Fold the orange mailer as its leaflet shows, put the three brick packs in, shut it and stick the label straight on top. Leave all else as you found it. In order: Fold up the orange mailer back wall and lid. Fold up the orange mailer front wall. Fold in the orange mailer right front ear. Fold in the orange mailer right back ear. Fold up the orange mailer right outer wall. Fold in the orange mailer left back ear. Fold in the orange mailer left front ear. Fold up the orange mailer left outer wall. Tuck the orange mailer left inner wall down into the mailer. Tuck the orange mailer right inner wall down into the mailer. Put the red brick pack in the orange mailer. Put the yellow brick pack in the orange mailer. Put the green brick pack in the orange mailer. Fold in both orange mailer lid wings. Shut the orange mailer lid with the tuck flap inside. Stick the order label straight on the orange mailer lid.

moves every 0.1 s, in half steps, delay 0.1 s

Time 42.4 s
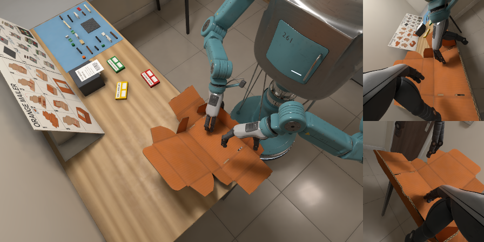C563 R529716361515599500452507413096t516493623i521606624m504606626e530683454 L546691321496597477598500483089t515505624i521401625m504401625e636669307

L513504476526476503500
Rt499501501 L513504474528478503500
L513504472528478503500
L515504472528478503500
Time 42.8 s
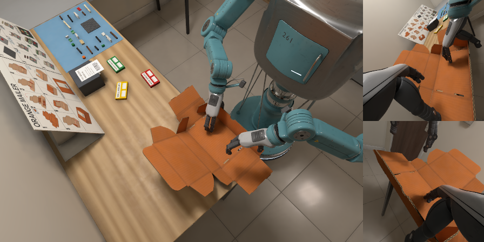C563 R529716361515599500452507413096t516492623i521606624m504606625e530683454 L550691316496600496600504503089t515505624i521401625m504401625e643670307

Rt500502500m499488502 L515504470528476503500
Rt500501500 L513506470528476503500
L513506470526478503500
Rm498488503 L513506470526478503500
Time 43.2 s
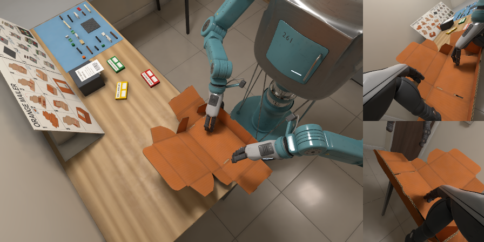C563 R529716361516599500452508413096t516492623i521606624m504606625e530683454 L553692310492598516598505521089t515505624i521401625m504401625e649671308

L511508472528478503500
L509508472528478503500
L509508472526478503500
L509510472526476503500
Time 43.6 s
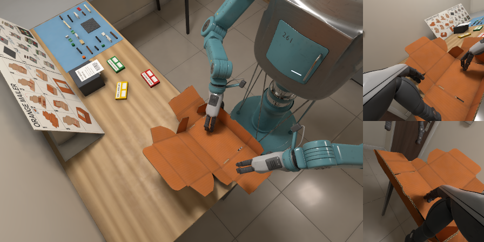C563 R529716361516599500452508413096t516492623i521606624m504606625e530683453 L556692306487594532594501535089t515505624i521401625m504401625e652672309

L507510474528476503500
L505512476528478503500
L503512478528478503500
L501510478528478501500
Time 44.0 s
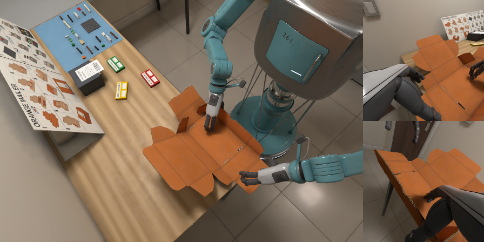C563 R529716361516599500452508413096t516492623i521606624m504606625e530683453 L557694301478585547586495550089t515505624i521401625m504401625e655674310

L499510480526478501500
L494514484526478503500
L490514486530480501500
L486516486532484499500
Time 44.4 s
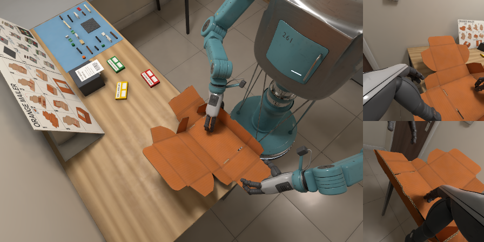C563 R529716361515599500452508413096t516492623i521606624m504606625e530683454 L557696297466572560576483563089t515505624i521401625m504401625e655676313

L480520483532488499500
L472526483532490499500
L466532483534492497500
L462534483534492497500
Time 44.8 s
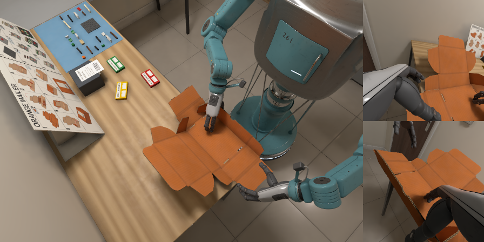C563 R529716361515599500452508413096t516492623i521606624m504606625e530683454 L553699295461558572571469563089t515505624i521401625m504401625e650677313

Rm499488504 L458536483534492497500
L460532487530492499500
L474520491518494499500
hold
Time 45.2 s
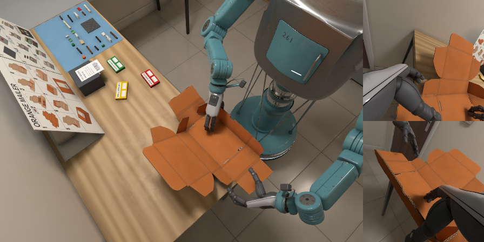C563 R529716361515599500452507413096t516492623i521606624m504606626e530683454 L544706292458538582567452557089t515505624i521401625m504401625e635675313

hold
Rm499489502
hold
hold
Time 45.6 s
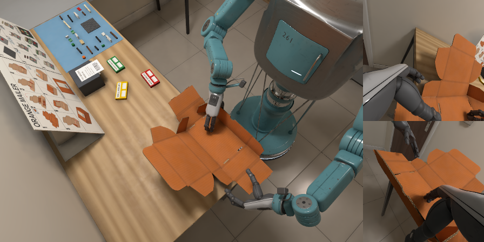C563 R529716361515599500451507413096t516492623i521606624m504606626e530683454 L544706292457537582566451557089t515505624i521401625m504401625e635675313

L498504498
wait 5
Rm498490502
hold
hold
Rt499500500
hold
hold
hold
hold
Rt500501500
hold
hold
Rm499490503
hold
Rt501500500
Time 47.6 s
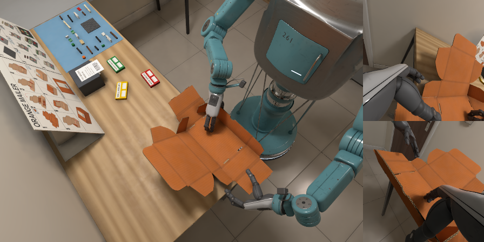C563 R529716361515599500452508413096t515492623i521606624m504606625e530683454 L544706291457537582566451557089t515505624i521401625m504401625e635675313

hold
hold
hold
Rm498489504
hold
hold
hold
hold
Rt499501500m499490502
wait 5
L481514527t500501500i500499500m500499500
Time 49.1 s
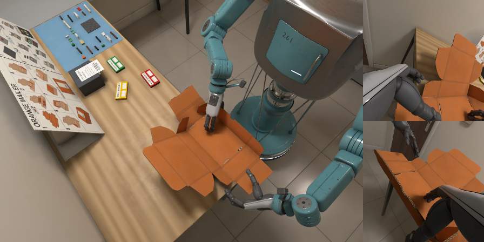C563 R529716361515599500451507413096t516493623i521606624m504606625e530683454 L544706291457537582566451557089t515505624i521401625m504401625e635675313

L470520557498502502500t500506499i500494499m500493500
L500498564492506510500t500507499i500493499m500493500
L538468557484510516500
L538456563488504504500
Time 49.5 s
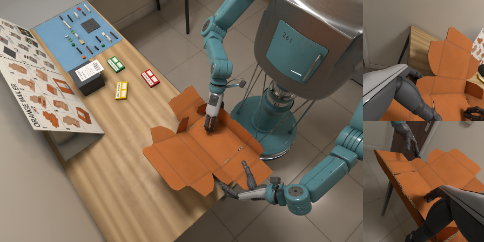C563 R529716361515599500452507413096t516492623i521606624m504606625e530683454 L541707301457539582569455557096t515510623i522394624m504395625e638680318

Rm498491502 L512460576496496488500
L478470573501492480500
Rt501500500 L454484563501494480500
Rm499490503 L443496546501494482500
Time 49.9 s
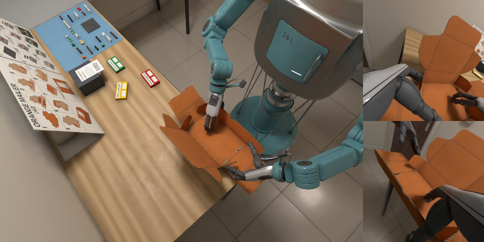C563 R529716361515599500451508413096t515492623i521606624m504607625e530683454 L545699315458545579565455561096t515512623i521394624m504394625e647683321

L447504532500494486500
L488502504500500496500
L533492477500504508500
L557488456502506514500
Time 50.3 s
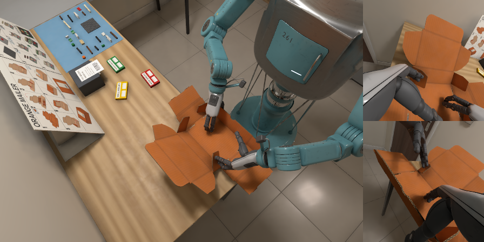C563 R529716361516599500452508413096t516492623i521606624m504607625e530683454 L537699322460549577559449563096t515512623i521396625m504394625e638682321

L560488450502508514500
Rt499500500 L560490450502506514500
L561496458502500516500
Rt499501500 L569510478502492516500
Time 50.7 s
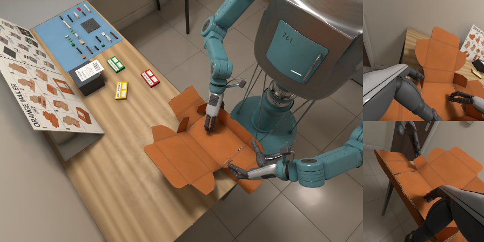C563 R529716361516599500451508413096t516492623i521606624m504607625e530683454 L549696312459545579567455560096t515512623i521396625m504394625e650681319

L576524500502484516500
Rm498490504 L579532520502478516500
L581536536502478514500
L577534548504480512500
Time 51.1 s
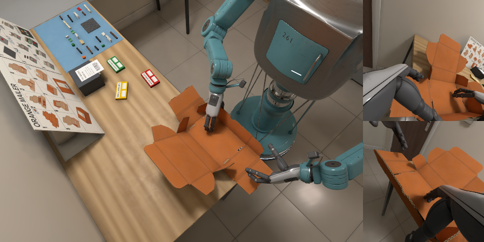C563 R529716361515599500451507413096t516492623i521606624m504607625e530683454 L567700312443538573564464568096t515512623i521396625m504394625e675685333

L568528558504480510500
L564522570504482508500
L562520578504482506500
Rm499490502 L544518569504484504500
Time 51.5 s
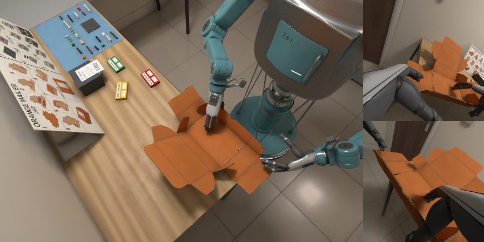C563 R529716361515599500451507413096t516492623i521606624m504606626e530683454 L580705323432532566557467575096t515512623i521396625m504394625e689684349

L520514559504486504500
Rm499490502 L486512552502492502500
L459508543
L442496504498504498500
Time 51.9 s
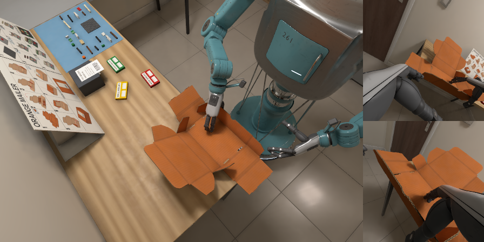C563 R529716361515599500451507413096t516492623i521606624m504606625e530683454 L585708337424529558550468581096t515512623i521396625m504394625e695682367

L435488464498510496500
L427490456496514492500e424540430
Rt500499501 L423492472494516492500e420534438
Rt500498500 L428492504492516494500i500496499
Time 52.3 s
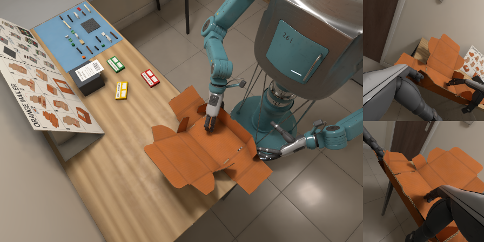C563 R529716361515599500451507413096t516493623i521606624m504606625e530683454 L572706333429532562554468578096t515512623i521397625m504394625e682689360

L441490534492516494500
L458492551494514494500
Rt500501500 L477496545496512496500i501498499
Rt500502500 L498498506500502498500
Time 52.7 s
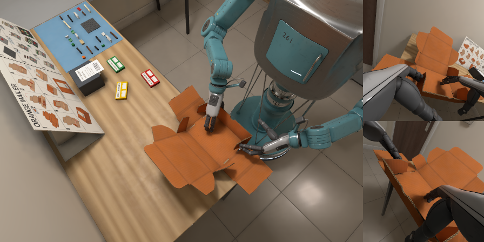C563 R529716361515599500451507413096t516490623i521606624m504606625e530683454 L559704340439539569561469573096t515512623i521393624m504394625e669694355

L515496460504494502500i500501500
L532492441508492504500i500501501
L544490441512494502500
L555494452520500499500
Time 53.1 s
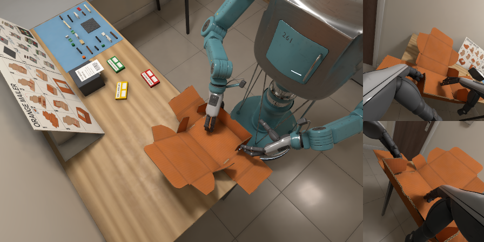C563 R529716361515599500451507413096t516492623i521606624m504606625e530683454 L564703333436536568560467573096t515513623i521393624m504394625e674691351

L567498460524504499500
L581498472526506499500e556472488
L585500483524506499500
L554500492516504498500
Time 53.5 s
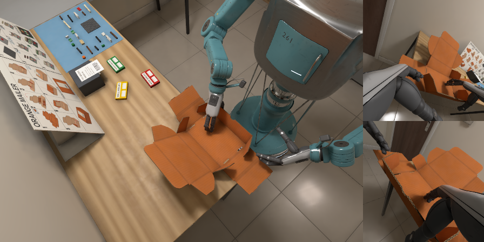C563 R529716361515599500451507413096t516492623i521606624m504606625e530683454 L577701326438526574561456566096t515513623i521394624m504394625e683687347

Rm498491503 L518500497
hold
hold
hold
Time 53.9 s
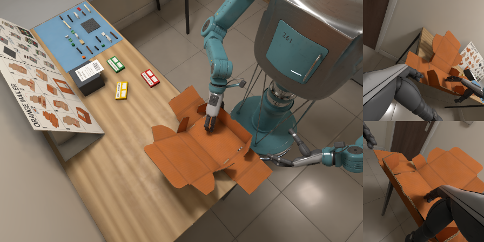C563 R529716361515599500451507413096t516492623i521606624m504607625e530683454 L585701325439521577561451562096t515513623i521394624m504394625e687685348

hold
R504534510
R504538512
R506540512
Rm499491503
hold
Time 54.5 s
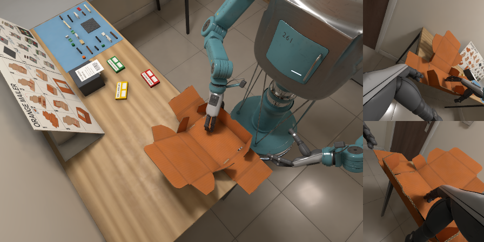C563 R530716361515599499451506413096t516492623i521606624m504606625e530684454 L585701325439521577561451562096t515513623i521394624m504394625e687685348

hold
R504540512
R504542512
hold
hold
hold
hold
Rm499492503
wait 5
Li500502501
Li500505501
Rm499493503 Li501516504
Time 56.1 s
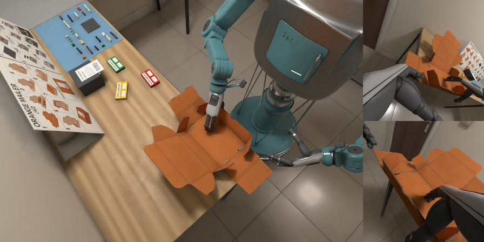C563 R529716361514599498451506413096t516492623i521606624m504606625e530684454 L585701325439521577561451562096t515513623i521395624m504394625e687685348

Li502521504
Li502521502
Li501521500
Rm499493504 Li500521498
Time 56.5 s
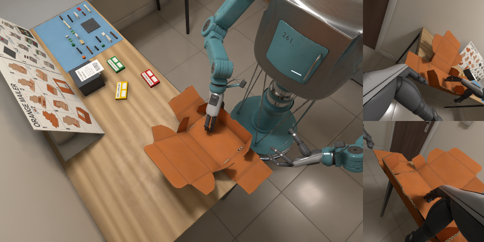C563 R529716361514599498451506413096t516492623i521606624m504606625e530684454 L585701325439521577561451562088t515512623i523425629m504394625e687685348

Li500514498
hold
hold
Rm499493503 Li500498500
hold
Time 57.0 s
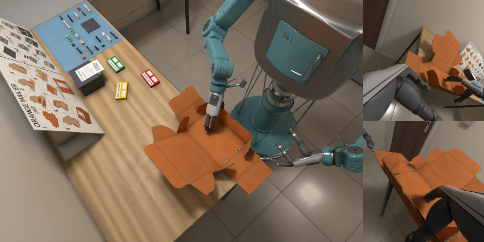C563 R529716361514599498451505413096t516492623i521606624m504606626e530684454 L585701325439521577561451562078t515512623i522446627m504394625e687685348

hold
L500506496502500500500
L516522484514494502500
L531542475524486505500
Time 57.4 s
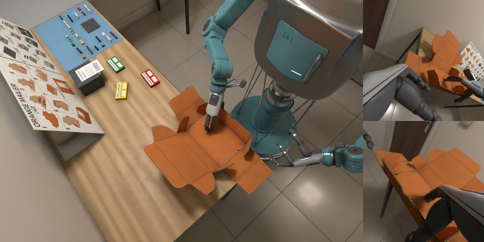C563 R529716361514599498451505413096t516492623i521606624m504606626e530684454 L586703324438517576561449561077t515512623i522448626m504394625e688685349

L525564477524486505500
Rm499494502 L505574482518488505500
L475552475510486502500
L455520469504482498500
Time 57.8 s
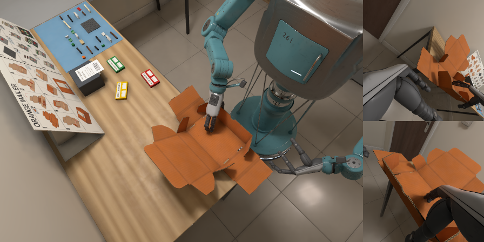C563 R529716361514599498451506413096t516492623i521606624m504606625e530684454 L589714320431505572558443559077t515512623i522448626m504394625e686687353

L457492475498482496500
L470474485496486496500
L480450495494494494500
L480430499492500490500
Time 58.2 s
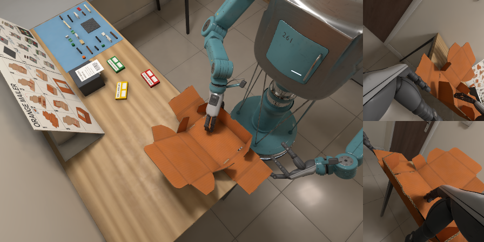C563 R529716361514599499451506413096t516492623i521606624m504607625e530684454 L581711316424507564550443565077t515512623i522448626m504394625e681689352

Rm498494504 L464418503490504488500e495492458
L446416506490510490500e470498443
R506542512 L434424510492518492500
L432438510494524494500
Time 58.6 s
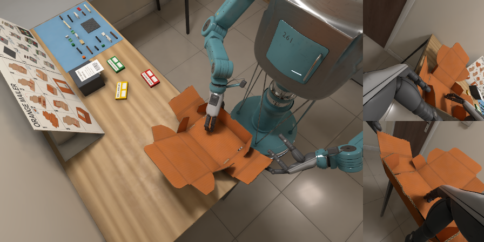C563 R530716361514599498451506413096t516492623i521606624m504607625e530684454 L571692318430519568549444566077t515512623i522448626m503393625e677687340

Rm499493503 L446462502494528502500
L462482495494530508500
L476500489492530514500
L484512486489530518500
